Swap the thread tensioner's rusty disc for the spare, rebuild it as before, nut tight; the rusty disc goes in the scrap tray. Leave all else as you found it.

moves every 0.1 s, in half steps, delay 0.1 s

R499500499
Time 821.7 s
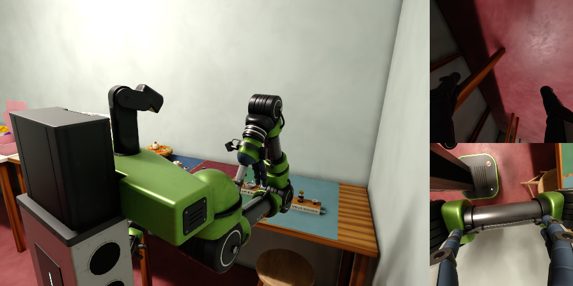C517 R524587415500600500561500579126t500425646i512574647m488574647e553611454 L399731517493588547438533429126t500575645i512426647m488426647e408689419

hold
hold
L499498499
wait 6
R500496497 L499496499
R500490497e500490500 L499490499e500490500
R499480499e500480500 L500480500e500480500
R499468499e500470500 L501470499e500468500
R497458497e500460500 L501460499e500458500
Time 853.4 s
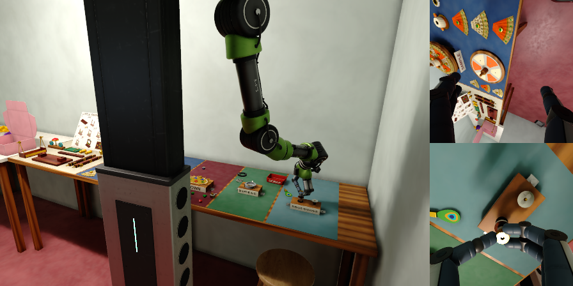C517 R601646523501600499550499413006t500487628i512510629m488510629e541560465 L387601558481588544459533415126t500575645i512426647m488426647e421559465

R497496497500364503500
R497496497500366503500
R497496497499366501500
R497496497499366501500
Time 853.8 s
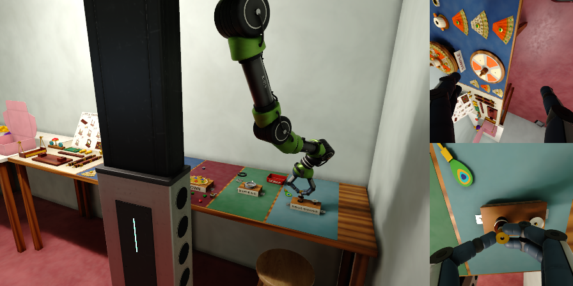C517 R601646523501600500597499477006t500486628i512510629m488510629e553554474 L387601558481588544459533415126t500575645i512426647m488426647e421559465

R500496497499366501500
R500496497499366501500
R500496497499366501500
R500496497499366501500
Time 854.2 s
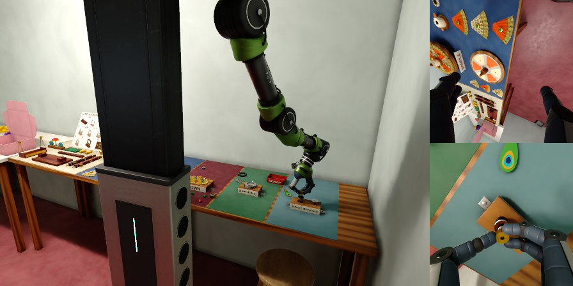C517 R601646523501600500588499547006t500486628i512510629m488510629e557550481 L387601558481588544459533415126t500575645i512426647m488426647e421559465

R500496497499366501500
R500496497500366500500
R501496499500366500500
R501496499499364499500
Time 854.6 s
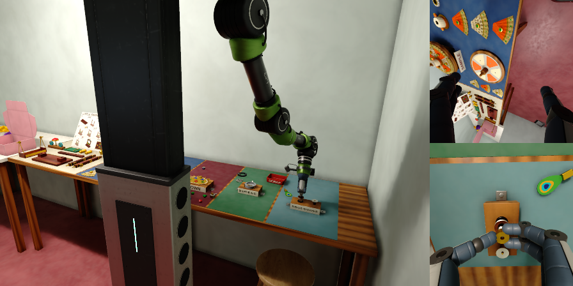C517 R601646523500600501527499596006t500486628i512510629m488510629e552550484 L387601558481588544459533415126t500575645i512426647m488426647e421559465

R500496500499364499500
R500498500499366499500
R500498500499366499500
R500496500499366499500
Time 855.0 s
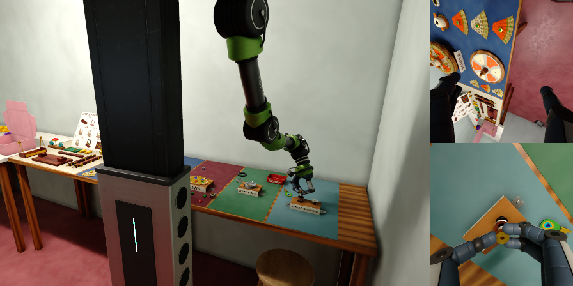C517 R601646523500600501439499579006t500486628i512510629m488510629e539558475 L387601558481588544459533415126t500575645i512426647m488426647e421559465

R500496500499366499500
R500498500499366499500
R500498500501372499500
R499496499501378499500
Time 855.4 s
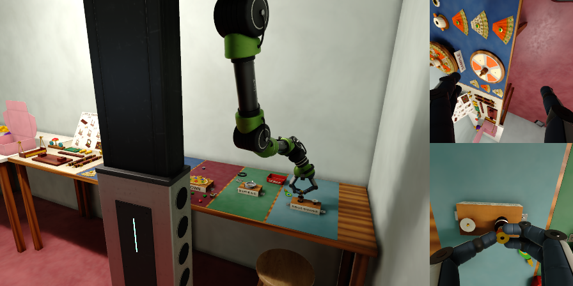C517 R601646523499600499402499520006t500487628i512510629m488510629e532561466 L387601558481588544459533415126t500575645i512426647m488426647e421559465

R499496499501394499500t500506497i500495498m500496498
R499496499501418499500t500501500i500499500m500499500
R499498499501446499500t500499500i500501500m500501500
R499498499501472499500t500497500i500502500m500502500
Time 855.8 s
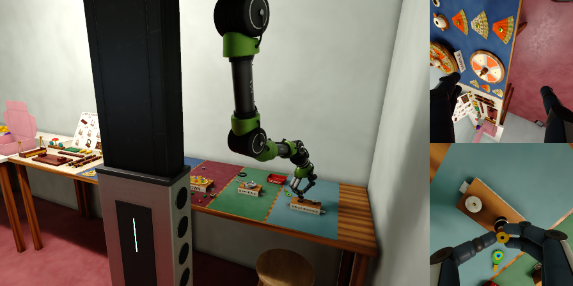C517 R601645523499600500409499458009t500485629i512511630m488511630e527563459 L387601558481588544459533415126t500575645i512426647m488426647e421559465

Rt500497499i500503499m500504499
Rt500495500i500507500m500507500
Rt500495500i500508500m500508500
Rt500497501m500505501
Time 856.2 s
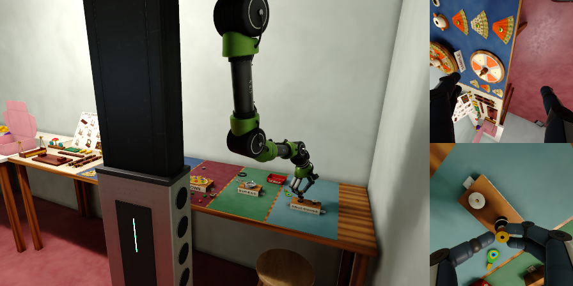C517 R601645523500600500411500454017t500481629i512516630m488516630e526563458 L387601558481588544459533415126t500575645i512426647m488426647e421559465

R499500499500516500500i500503501
R497500497500548500500
R499498499500580500500
R500498497500604500500i500499500
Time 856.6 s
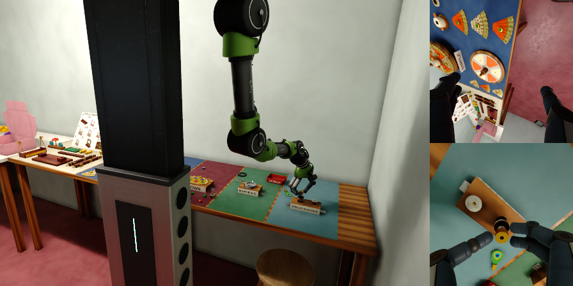C517 R601646523499600500405499469023t500479630i512520631m488519630e527563459 L387601558481588544459533415126t500575645i512426647m488426647e421559465

R501498499500618497500
R501498499500626497500
R501496499500630497500
R500496497500630500500
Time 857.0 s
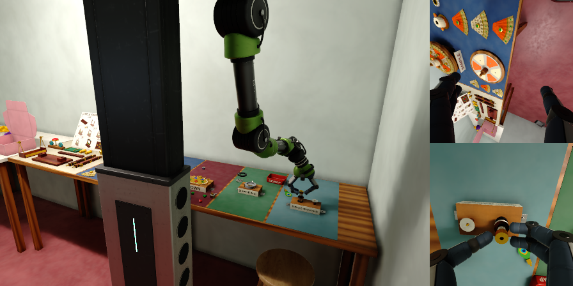C517 R601646523500600501412500547023t500479630i512519631m488519630e533561468 L387602558481588544459533415126t500575645i512426647m488426647e421559465

R499496499500630500500
R497498497499628501500
R497498497499628501500
R497498497499628501500
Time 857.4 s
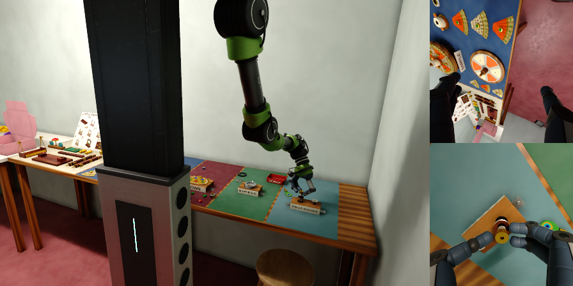C517 R601646523501600501462499592023t500479630i512519631m488519630e541557477 L387601558481588544459533415126t500575645i512426647m488426647e421559465

R499498499499628501500
R499496499499628501500
R499496499500628503500
R497498497501628501500
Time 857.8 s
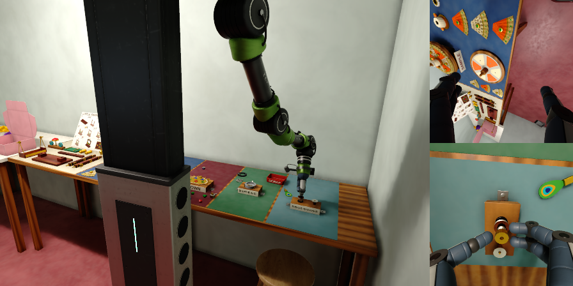C517 R601646523501600500538499593023t500479630i512519631m488519630e551551484 L387601558481588544459533415126t500575645i512426647m488426647e421559465

R497498497500628500500
R499498499500628500500
R499496499501630501500
R499498499501630501500
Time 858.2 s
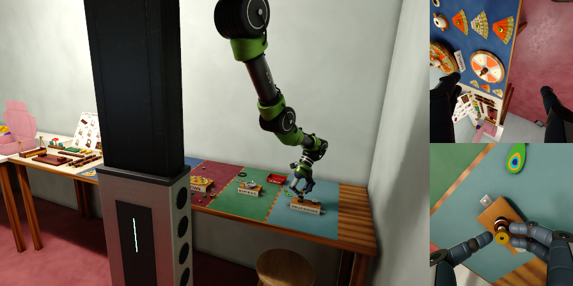C517 R601646523501600500592499539023t500479630i512519631m488519630e557549482 L387601558481588544459533415126t500575645i512426647m488426647e421559465

R497498500501628501500
R497498500501628501500
R497498500501628501500
R499498499501628501500
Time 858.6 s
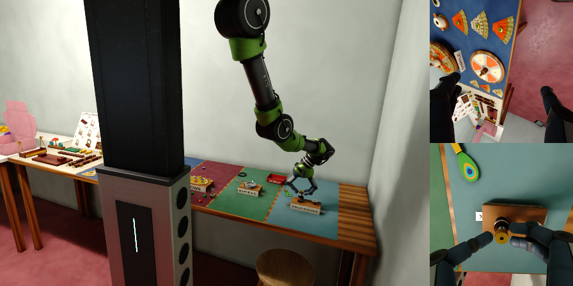C517 R601646523500600500589499454023t500479630i512519631m488519630e550556471 L387601558481588544459533415126t500575645i512426647m488426647e421559465

R499498499500628500500
R499498499501628499500
R499498499501628499500
R499498499501628499500
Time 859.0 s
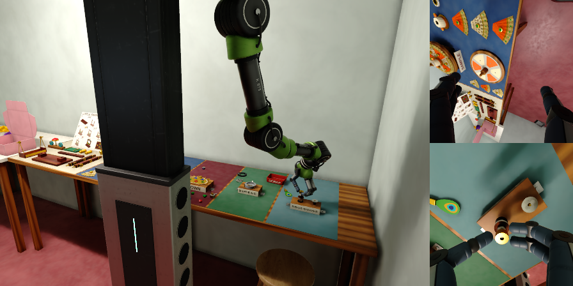C517 R601646523500600499530499405023t500479630i512519631m488519630e538561463 L387601558481588544459533415126t500575645i512426647m488426647e421559465

R499498499501628499500t500504500i500496500m500497500
R497498500501620499500t500505500i500495500m500495500
R499498499501610499500t500505500i500495500
R499498501503590497500t500505500i500495500m500495500
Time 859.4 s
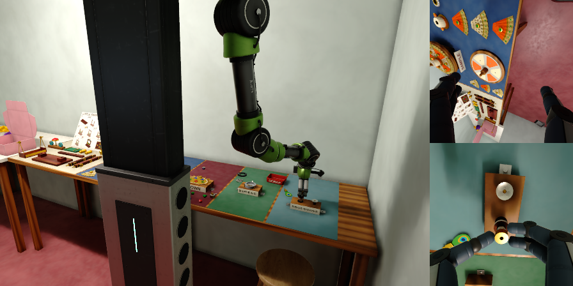C517 R601646523499600499458499409015t500483630i512515631m488516630e529563458 L387601558481588544459533415126t500575645i512426647m488426647e421559465

R500498500503556497500t500500499i500495500m500495500
R497500500501512499500t500499500i500495500m500495501
R499500499500464500500t500501499i500499499m500501500
R499498499500428500500t500506497i500498498m500499498
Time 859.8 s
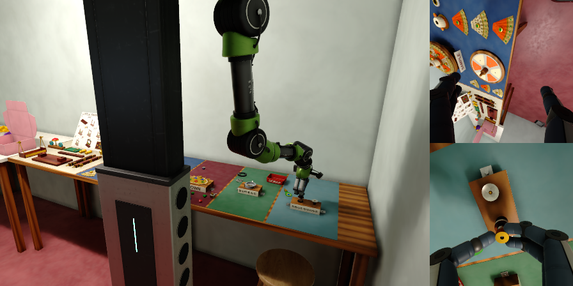C517 R601646523500600500444500417011t500483630i512511631m488512631e527563457 L387601558481588544459533415126t500575645i512426647m488426647e421559465

R500498500500400500500t500511494i500495496m500496496
R497498500500382500500t500514492i500492495m500492495
R497498500501372501500t500512493i500493497
R496496499501366501500
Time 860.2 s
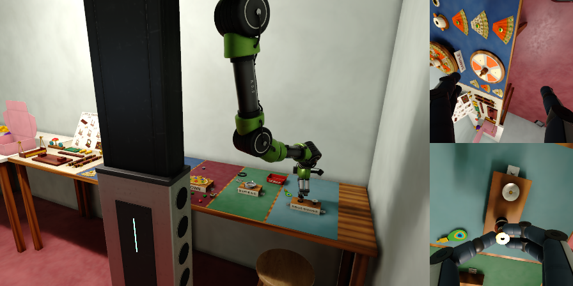C517 R601646523501600499507499400007t500487628i512510629m488512629e534562461 L388601559481588544459533415126t500575645i512426647m488426647e421559465

R497496497501364501500t500510494
R497496497501364501500i500493497
R497496497501364501500
R499496496500366503500
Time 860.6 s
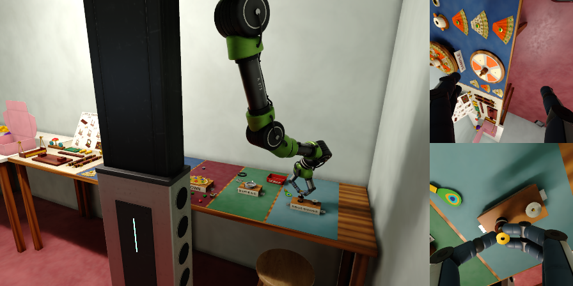C517 R601646523502600500571499429006t500487628i512510629m488511629e543559466 L387601558481588544459533415126t500575645i512426647m488426647e421559465

R499496496500366503500
R499496496499366501500
R499496496499364501500
R500496494497364500500
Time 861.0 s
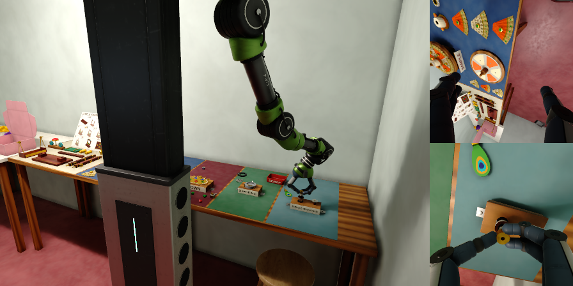C517 R601646523501600501600499503006t500487628i512510629m488511629e554553476 L387601558481588544459533415126t500575645i512426647m488426647e421559465

R501496496497364500500
R501496496497366500500
R503496497497366500500
R501496499497366500500
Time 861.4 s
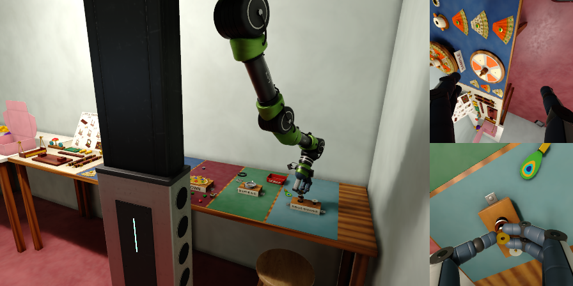C517 R601646523500600501566499575006t500487628i512510630m488511629e556549483 L387601558481588544459533415126t500575645i512426647m488426647e421559465

R501496499499364499500
R501496499499364499500
R503496500500364497500
R503496500500366497500
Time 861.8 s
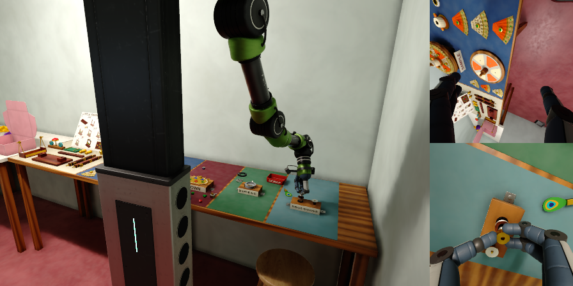C517 R601646522499600501490499600006t500487628i512510630m488511629e548553482 L387601558481588544459533415126t500575645i512426647m488426647e421559465

R500496500500366497500
R500496500500364497500
R500496500500364497500
R499496501500366497500
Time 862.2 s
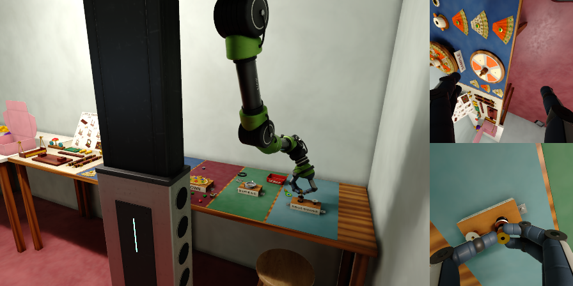C517 R601646523499600501415499552006t500487628i512510630m488511629e534560469 L387601558481588544459533415126t500575645i512426647m488426647e421559465

R499496501500370497500
R499496501500378497500
R497498500501390499500t500507497i500495498m500495498
R497496500501414499500t500502499i500499499m500499499
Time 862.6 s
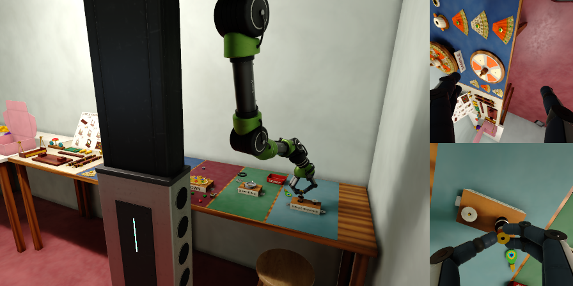C517 R601646523499600499401499487006t500487628i512510630m488511629e529562462 L388601558481588544459533415126t500575645i512426647m488426647e421559465

R497496500501440499500t500499500i500501500m500501500
R499498499501468499500t500498500i500502500m500502500
Rt500497499i500503499m500503499
Rt500495500i500507500m500505500
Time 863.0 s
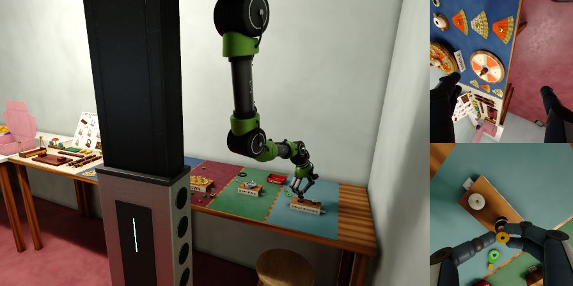C517 R601645523500600500411500455011t500485629i512512630m488513630e526563458 L387601558481588544459533415126t500575645i512426647m488426647e421559465

Rt500495500i500508500m500507501
Ri500506501m500505502
hold
hold
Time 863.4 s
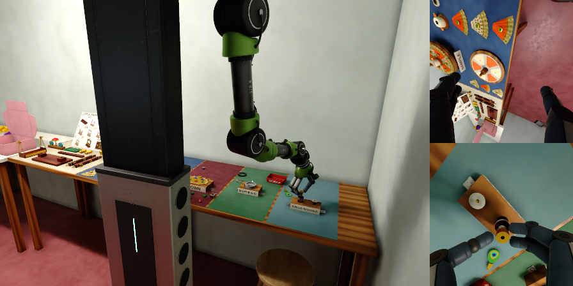C517 R601645523500600500411500454023t500479629i512520630m488519631e526563458 L387601558481588544459533415126t500575645i512426647m488426647e421559465

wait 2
R497498497500536500500
R497498497500572500500t500500501
R500498497501602499500
R500498497501618499500
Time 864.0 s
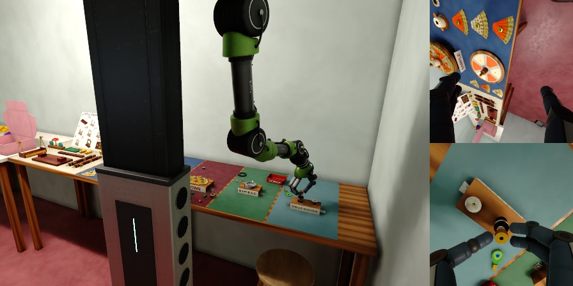C517 R601645523499600500404499471023t500479629i512520631m488520631e527563459 L387601558481588544459533415126t500575645i512426647m488426647e421559465

R501498499501630499500
R501498499499636499500
R501498499499638499500
R499498499497638500500
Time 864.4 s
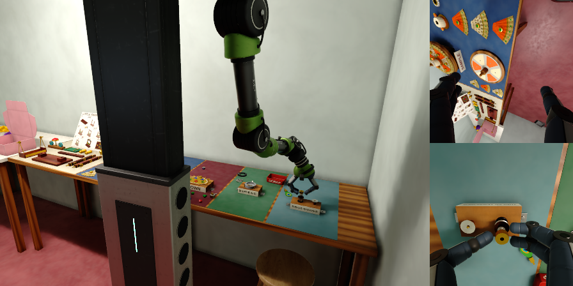C517 R601646522500600501410499544023t500479630i512520631m488520631e533561468 L387601558481588544459533415126t500575645i512426647m488426647e421559465

R497496497499638501500
R497496497499638501500
R497496497499638501500
R497498497500638503500
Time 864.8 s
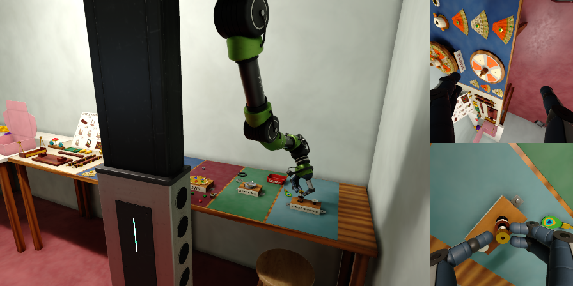C517 R601646522501600501483500598023t500479630i512520631m488520631e546554481 L387601558481588544459533415126t500575645i512426647m488426647e421559465

R497498497501638501500
R499498499501638501500
R497496500500638503500
R497496500500638503500
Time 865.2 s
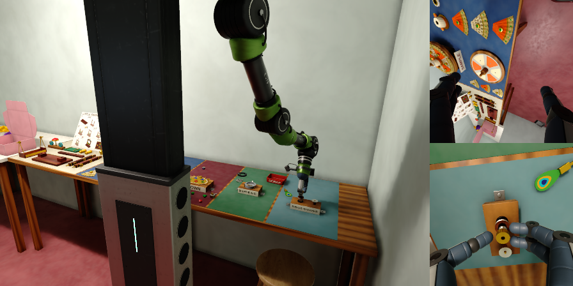C517 R601646522501600501553499585023t500479630i512520631m488520631e554550484 L387601558481588544459533415126t500575645i512426647m488426647e421559465

R499498499500638503500
R499498499500638500500
R499498499501638501500
R496498499501638501500
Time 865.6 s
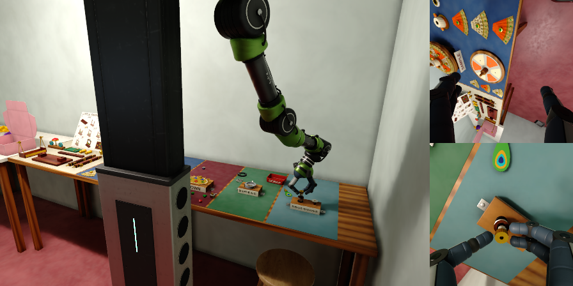C517 R601646523501600500600499506023t500479630i512520631m488520631e555552477 L388601558481588544459533415126t500575645i512426647m488426647e421559465

R496498499501638501500
R496498499501638501500
R497498500503638500500
R499498499501638499500
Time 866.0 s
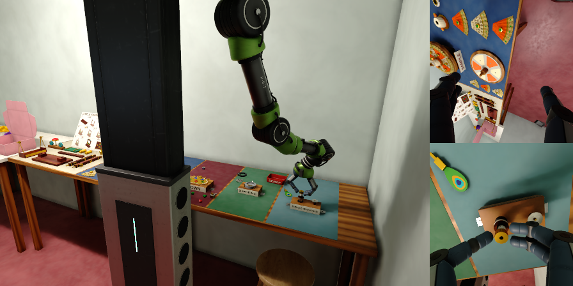C517 R601646523500600499578500438023t500479630i512520631m488520631e547557469 L387601558481588544459533415126t500575645i512426647m488426647e421559465

R499498499501638499500
R499498499501638499500
R499498499501630499500t500506500i500495500m500495500
R500498500501618499500
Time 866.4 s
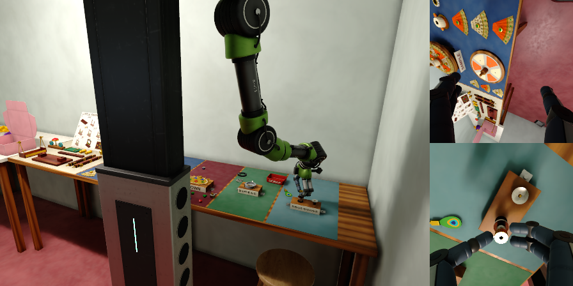C517 R601645523499600499506499400023t500479630i512520631m488520631e534562461 L387601558481588544459533415126t500575645i512426647m488426647e421559465

R500498500500606497500i500495500m500495500
R500498500500580497500t500500499i500495500m500495499
R500498500503546497500i500495500m500495500
R499498499501498499500i500495500m500495500
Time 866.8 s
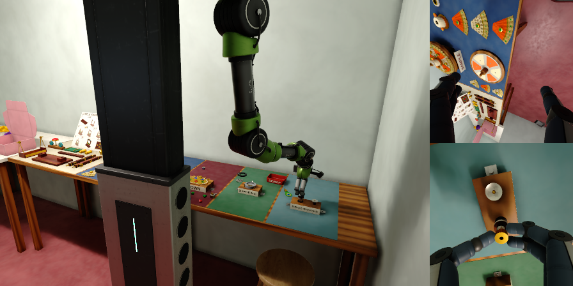C517 R601645523499600499444499417014t500483630i512515631m488514631e527563458 L387602559481588544459533415126t500575645i512426647m488426647e421559465

R497498497500452500500i500495500m500498500
R499498499500418500500i500495500m500501500
R499498501500394500500i500495500
R499498501503378500500t500502499i500499499m500498499
